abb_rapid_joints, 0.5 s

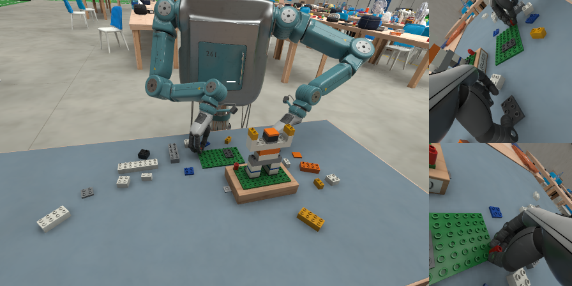R joints 35 6 -63 101 -10 -107 87, 433 -38 24, 3 1 -100, 86 -50 2, 7, tips 15 34 124, 24 55 125, 6 57 124. L joints 43 75 -73 124 47 -32 16, 365 251 28, 0 0 -100, -71 70 0, 27, tips 16 -18 106, 16 -76 108, 7 -43 74. Torso joints 321. Base. Camera 1096 63 524, -82 -6 -57, -11 99 6
T_ROB_R: MoveAbsJ [35.1,6.5,-62.8,100.6,-10.3,-107.4,86.8], vmax, fine, tool0;
T_ROB_R: g_MoveTo 6.9;
T_ROB_R: Set_thumb [15.0,33.9,124.0];
T_ROB_R: Set_index [23.7,54.7,125.1];
T_ROB_R: Set_middle [5.9,57.1,124.4];
T_ROB_L: MoveAbsJ [42.5,74.6,-73.4,123.7,47.2,-32.4,15.7], vmax, fine, tool0;
T_ROB_L: g_MoveTo 27.1;
T_ROB_L: Set_thumb [16.2,-17.7,106.3];
T_ROB_L: Set_index [16.3,-76.2,107.5];
T_ROB_L: Set_middle [6.5,-43.4,73.7];
Set_torso [320.7];
Set_base [0.0,0.0,0.0];

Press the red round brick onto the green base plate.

T_ROB_R: MoveAbsJ [36.4,6.6,-62.8,102.0,-8.7,-109.6,86.4], vmax, fine, tool0;
T_ROB_R: g_MoveTo 0.0;
T_ROB_R: Set_thumb [16.5,47.1,120.6];
T_ROB_R: Set_index [22.2,48.8,122.8];
T_ROB_R: Set_middle [6.3,52.6,122.6];
T_ROB_L: MoveAbsJ [42.6,74.7,-73.4,123.8,47.3,-32.5,15.7], vmax, fine, tool0;
T_ROB_L: g_MoveTo 26.6;
T_ROB_L: Set_thumb [15.4,-17.8,106.1];
T_ROB_L: Set_index [16.4,-76.2,107.6];
T_ROB_L: Set_middle [6.5,-43.1,73.3];
Set_base [0.1,0.1,0.0];
